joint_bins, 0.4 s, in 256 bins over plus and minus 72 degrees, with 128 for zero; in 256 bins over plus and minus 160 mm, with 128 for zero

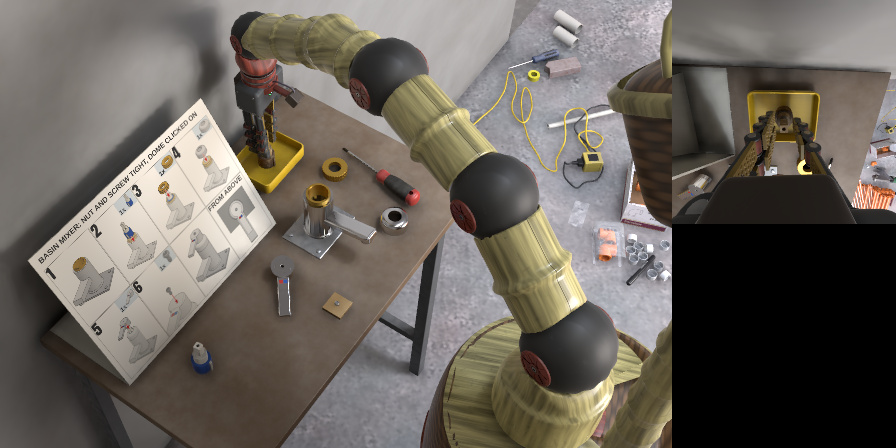R joints 38 52 19 53 0 56 -24, 636 -480 74, 0 0 -100, -25 -97 0, 28. Torso joints 267. Base. Camera 171 661 1493, 16 -56 -81, -96 -27 0

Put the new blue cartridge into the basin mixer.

127 119 128 133 128 132 129 62 128 128 128 128
